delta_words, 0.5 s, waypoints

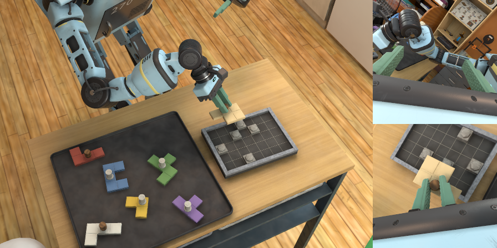R 127 1061 883, 53 80 -27, -45 0 -89, 18. L 52 859 1139, -58 7 -81, -77 -36 52, 110. Base. Camera 1984, 0 79 61, 100 0 0

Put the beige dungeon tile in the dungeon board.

R right 101 down 5 away 10 cw 2 tipright 1 close 18 L right 0
